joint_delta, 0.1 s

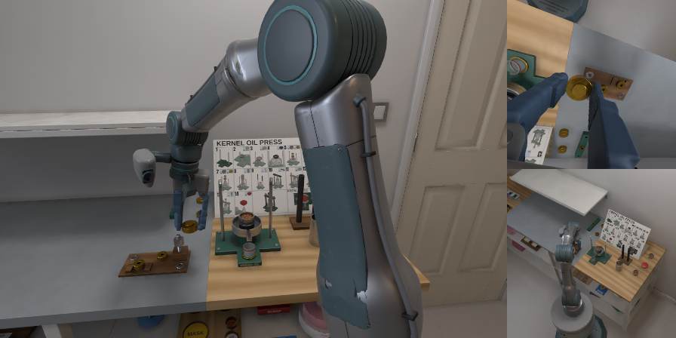R joints -34 11 107 8 57 30, 419 301 152, 1 15 -99, -1 99 15, 40. Torso joints 71. Base. Camera -180 167 515, 93 -8 -35, -9 -100 -1

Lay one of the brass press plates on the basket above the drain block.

R580488499498528424490 B500500500
